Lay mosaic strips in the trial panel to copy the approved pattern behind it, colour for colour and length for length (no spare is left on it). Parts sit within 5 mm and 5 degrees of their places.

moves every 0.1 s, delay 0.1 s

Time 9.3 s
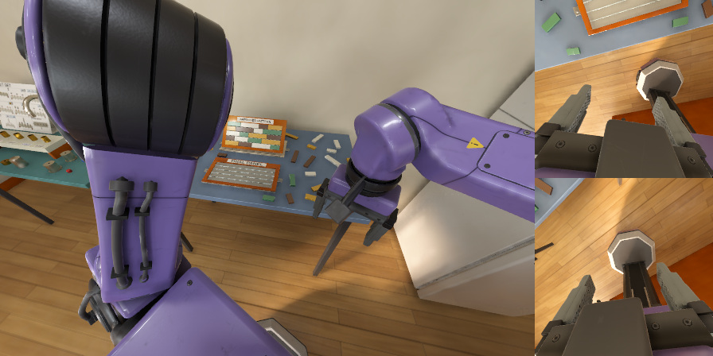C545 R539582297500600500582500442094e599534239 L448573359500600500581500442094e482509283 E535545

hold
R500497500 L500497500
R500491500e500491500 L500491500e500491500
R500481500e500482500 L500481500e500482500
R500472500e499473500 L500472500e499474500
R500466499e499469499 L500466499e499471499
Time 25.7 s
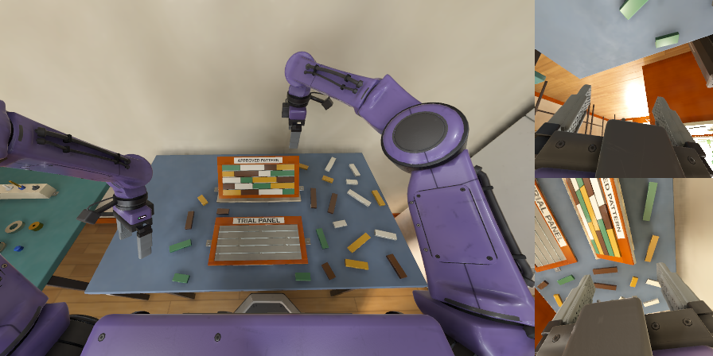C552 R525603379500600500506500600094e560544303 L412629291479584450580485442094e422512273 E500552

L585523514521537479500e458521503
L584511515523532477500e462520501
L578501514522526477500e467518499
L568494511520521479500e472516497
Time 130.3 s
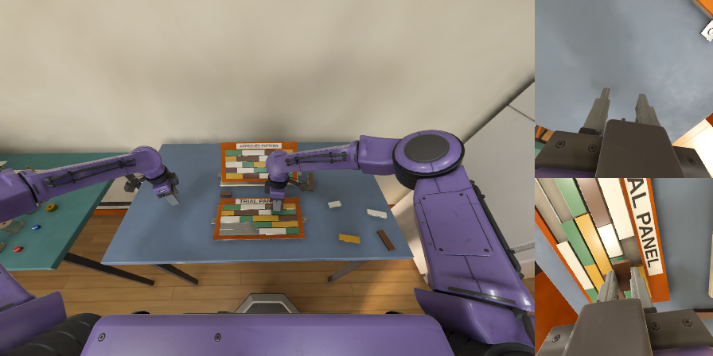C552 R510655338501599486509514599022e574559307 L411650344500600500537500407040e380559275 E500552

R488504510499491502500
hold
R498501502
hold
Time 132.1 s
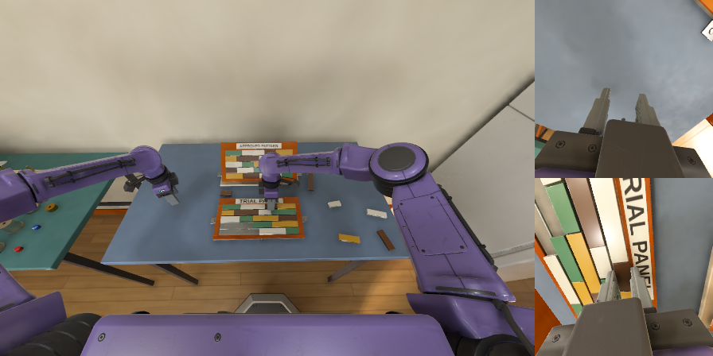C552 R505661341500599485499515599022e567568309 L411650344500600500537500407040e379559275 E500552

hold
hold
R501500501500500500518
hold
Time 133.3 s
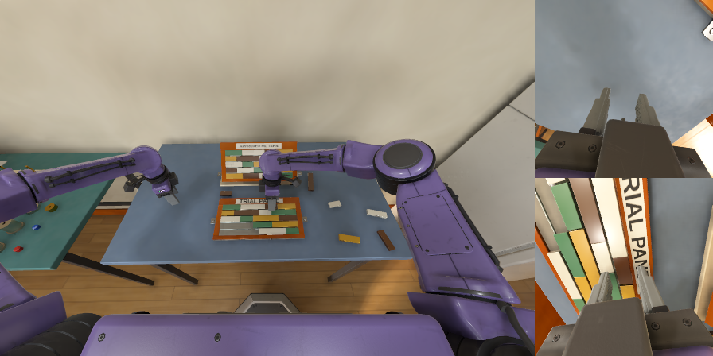C552 R507657341500599485499515599040e568565308 L411650344500600500537500407040e380559275 E500552

R555483496502504500500
R566488495502505499500
R570492495502505499500
R571495495502505499500e558490475
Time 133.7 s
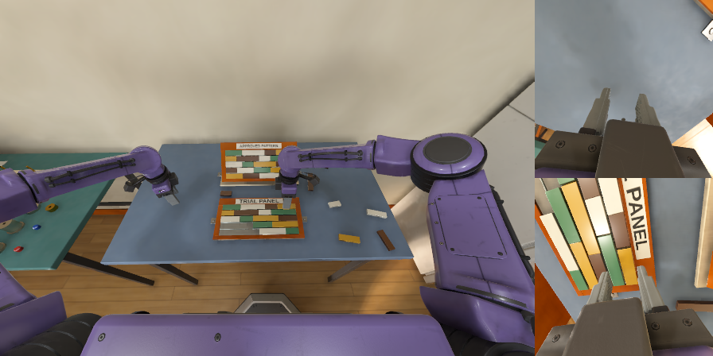C552 R523652341500599488503512599040e582559305 L411650344500600500537500407040e379559275 E500552

R572497495503505499500
R572499495503505499500
R573500495503505499500
R572501495502505499500e548502465
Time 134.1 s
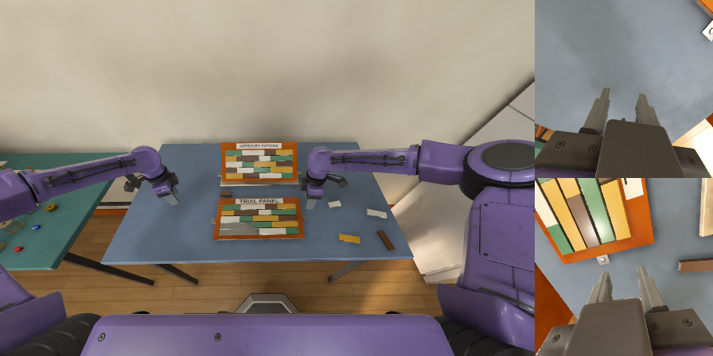C552 R545651339500600491508509599040e599556297 L411650344500600500537500407040e379559275 E500552

R572502494502505499500e546506463
R571503494502505499500e544510461
R572503495503505499500 L500500500
R572504495503505500500
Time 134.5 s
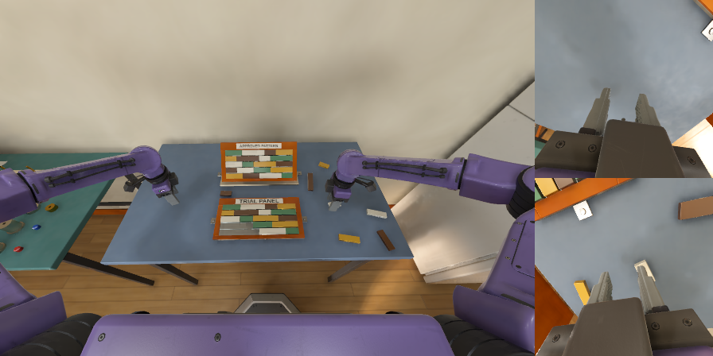C552 R567652338500600494514506599040e614557286 L411650344500600500537500407040e379559275 E500552

R572504495503505500500
R572505495502505500500
R571505495502505499500
R568505495502504499500e521516463
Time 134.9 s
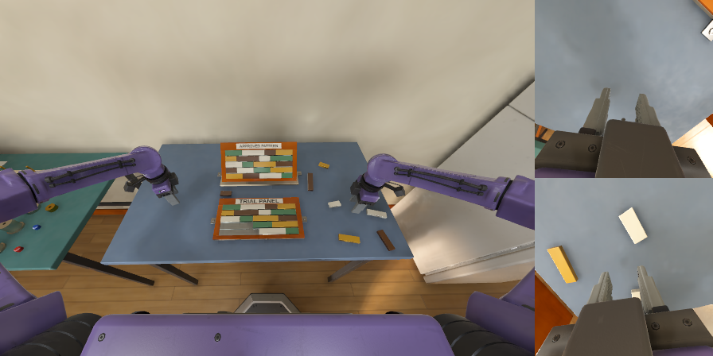C552 R589653336499600497519503598040e625561273 L411650344500600500537500407040e379559275 E500552

R563506495502504499500
R553507496502503499500
R541507497502503499500
R525505498
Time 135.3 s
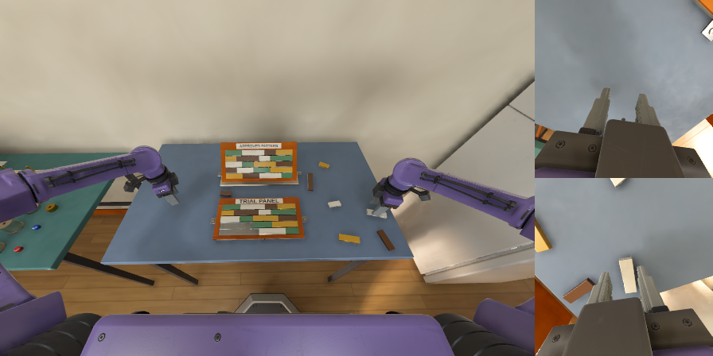C552 R608655335500600499523501597040e630565263 L411650344500600500537500407040e379559275 E500552

R513503499
hold
hold
hold
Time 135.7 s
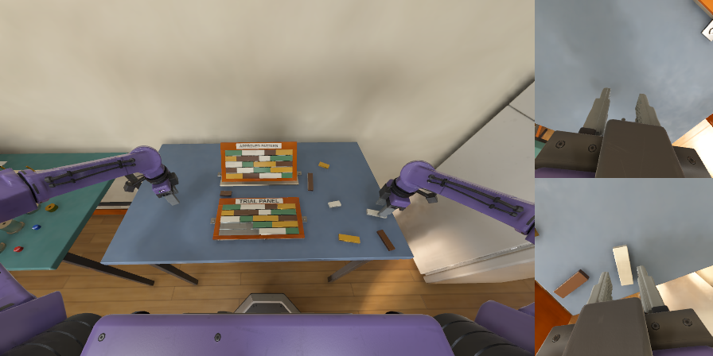C552 R613656334500600500524500597040e631567260 L411650344500600500537500407040e379559275 E500552

R500506500
R500512500
R500517500
R500518500
R500515500
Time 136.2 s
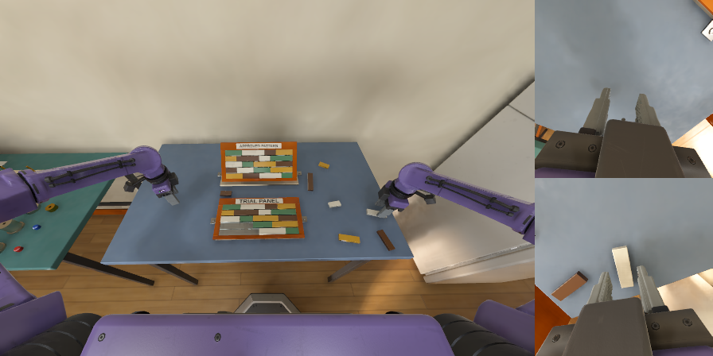C552 R613659334500600500524500597040e631567261 L411650344500600500537500407040e379559275 E500552

R500512500
R500509499
R500506500
hold
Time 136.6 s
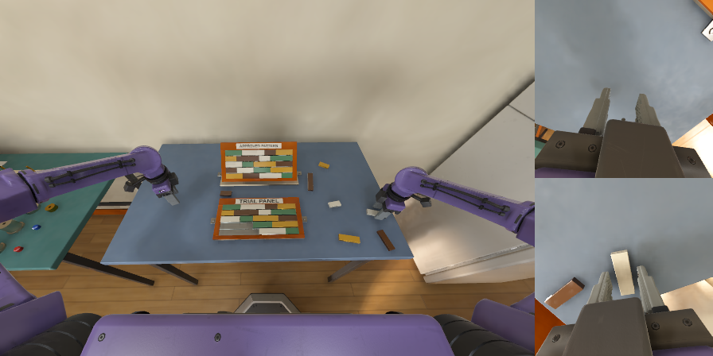C552 R613663334500600500524500597040e630567263 L411650344500600500537500407040e379559275 E500552

hold
hold
hold
R500500500500500500474
hold
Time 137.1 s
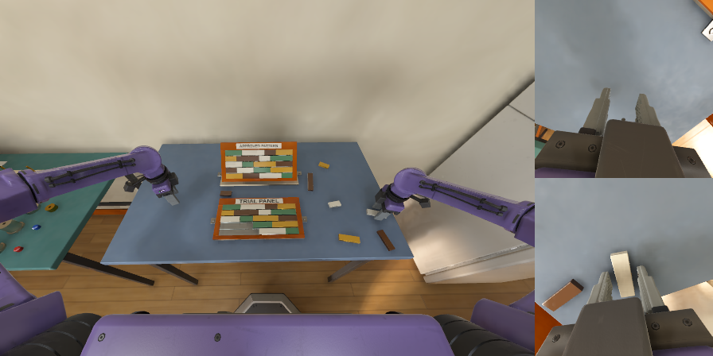C552 R613664334500600500524500597040e630567263 L411650344500600500537500407040e379559275 E500552

hold
hold
R500496500
R500489499
R495481499500500501490
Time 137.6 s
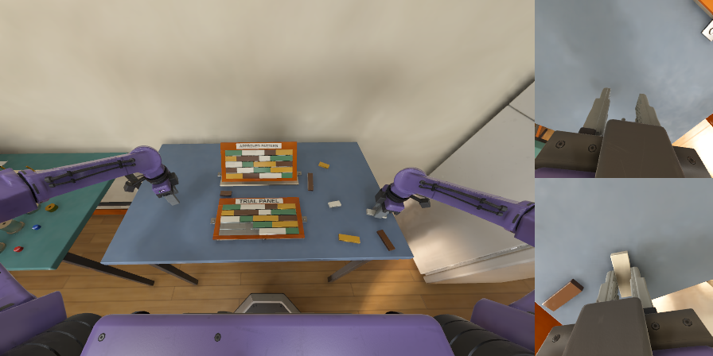C552 R613664334500600500524500597022e630567263 L411650344500600500537500407040e379559275 E500552

R485476498
R469474497501498500500
R451476495501497500500e499494501
R438480494502496500500
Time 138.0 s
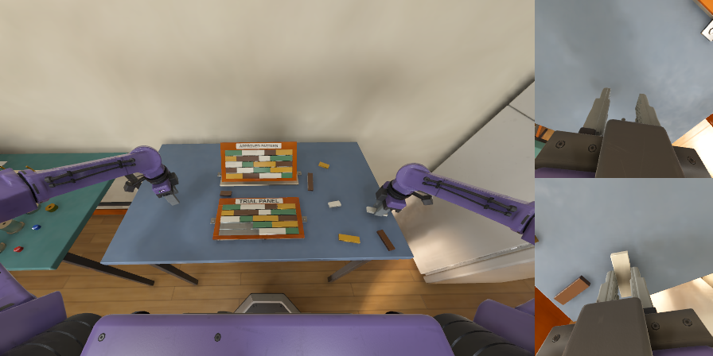C552 R609658334500600501524500597022e631566261 L411650344499600500537500407040e379559275 E500552

R430485493502496500500
R426489492502496500500
R425493492502496500500
R424495492502496501500e479484535
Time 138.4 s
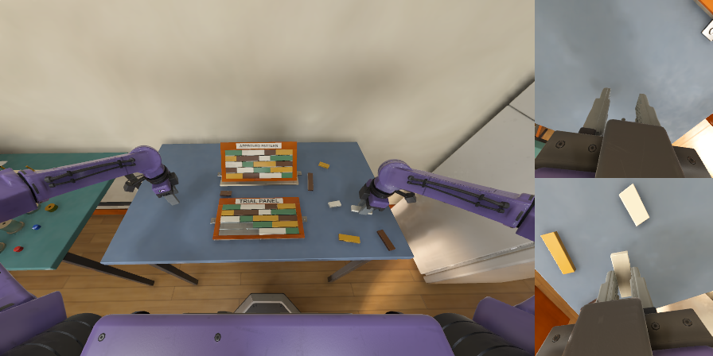C552 R589652332501600503520497598022e629563265 L411650344499600500537500407040e379559275 E500552

R425497492502496501500e475487538
R424498492502496501500
R425500491503496500500
R424500491503496500500
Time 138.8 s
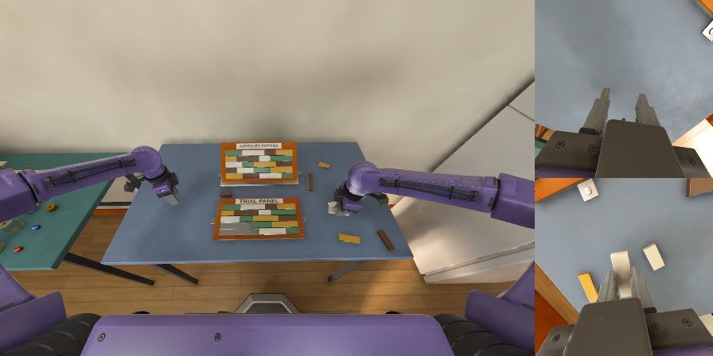C552 R566651330500600505516495599022e621558277 L411650344499600500537501407040e379559275 E500552

R424501492503496500500e454490543
R424501492502495501500
R424503492502496501500
R424503492502496501500e441497536
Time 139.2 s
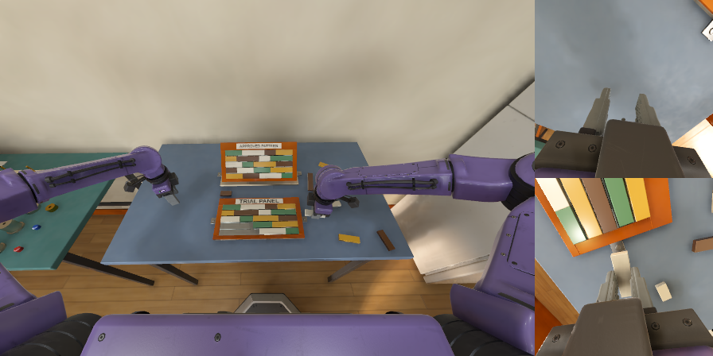C552 R543651328501600508511492599022e608554291 L411650344499600500537500407040e380559275 E500552

R424503492502496500500e438500533
R423503492503496500500e437502528
R423503492503495501500e434506524
R424504492503495501500e434507519
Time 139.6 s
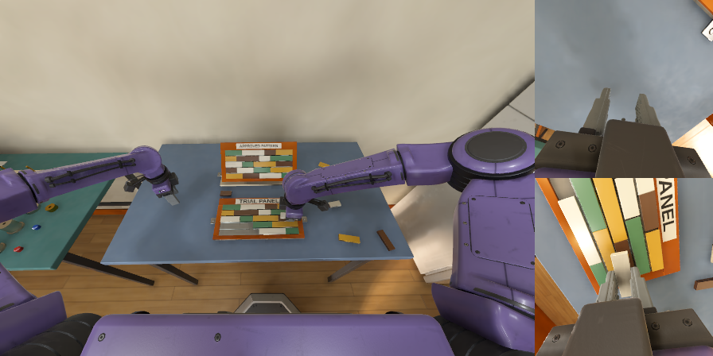C552 R520652325501600510507490599022e589553302 L411650344499600500537501407040e379559275 E500552

R424504492502496501500e433509514
R426504493502496500500e434512510
R429505493502496500500
R438505494
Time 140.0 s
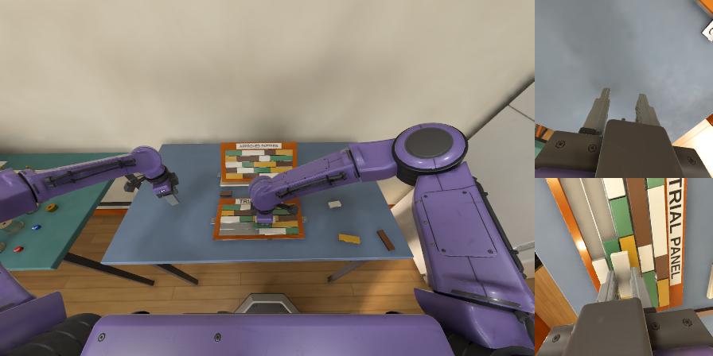C552 R497654323500599512502488599022e568556307 L411650344499600500537500407040e379559275 E500552

R450506495502497501500
R465506497
hold
hold
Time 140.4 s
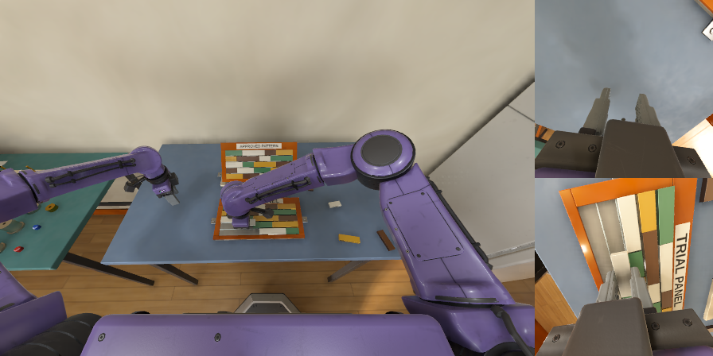C552 R480656321500599514499486599022e553559307 L411650344500600500537500407040e380559275 E500552

hold
hold
hold
R500505500
R500510500e498509501
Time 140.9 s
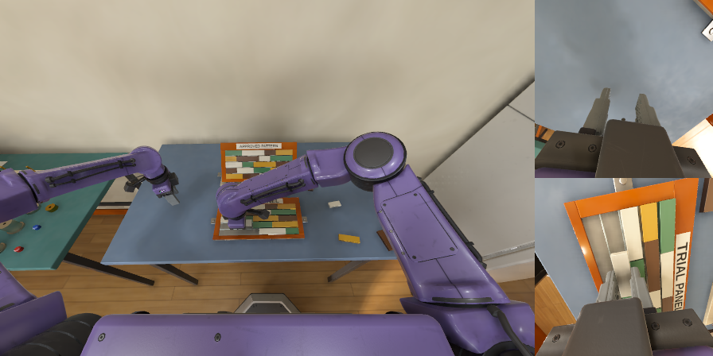C552 R478656321499599514499486599022e551560307 L411650344500600500537500407040e379559275 E500552

R500514500e497510501
R501514500e497510501
R501511499e498508501
R502507498
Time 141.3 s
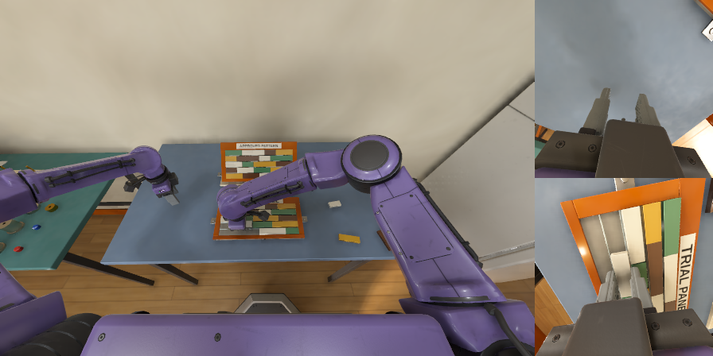C552 R478659321499599514499486599022e550562307 L411650344500600500537500407040e379559275 E500552

R502504498
R503502498
hold
hold
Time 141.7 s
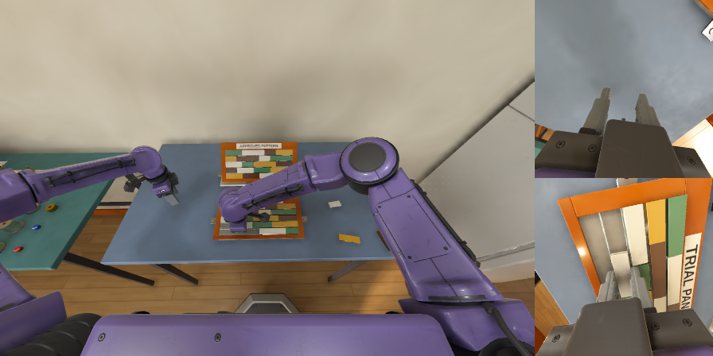C552 R478661321499599515499485599022e550563307 L411650344500600500537500407040e379559275 E500552

R501500499500500499500
hold
hold
hold
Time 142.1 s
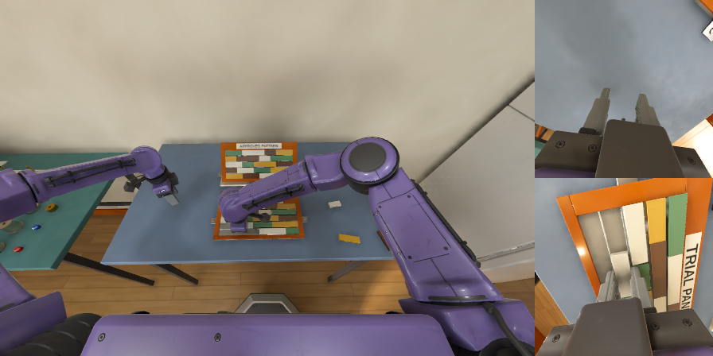C552 R478662321500599515499485599022e550563307 L411650344500600500537500407040e380559275 E500552

R501500499500500500518 L500500500500500500491
hold
hold
R500499500
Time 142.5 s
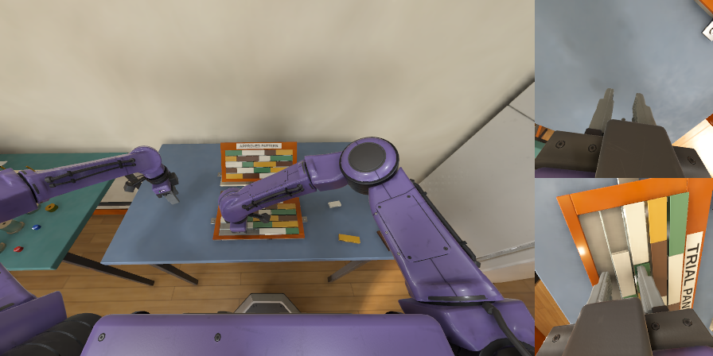C552 R479662321500599515499485599040e550563307 L411650344500600500537500407031e379559275 E500552

R500498500 L501500500
R500492500 L504501501500501500500
R502486499 L509502502500502500500
R511480499499503501500 L515502504500504500500
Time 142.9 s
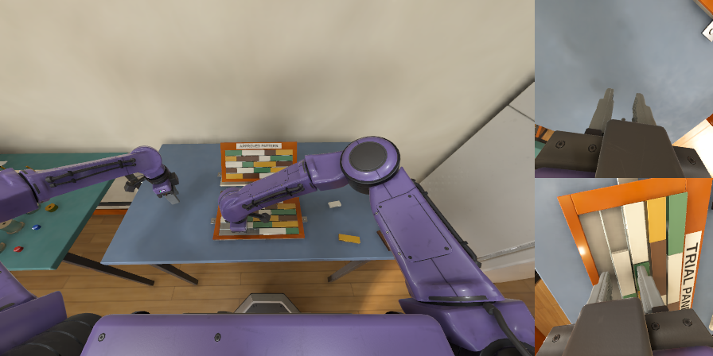C552 R479661321500599515499485599040e550563307 L411650345500600500537500407031e380559275 E500552

R524479498499507501500e525482500 L519502506500505500500
R542481497498512502500e540477499 L522502507500506500500
R557485495498517502500e551477497 L523502508500506500500
R567489493498519502500e558477494 L524502508500506500500
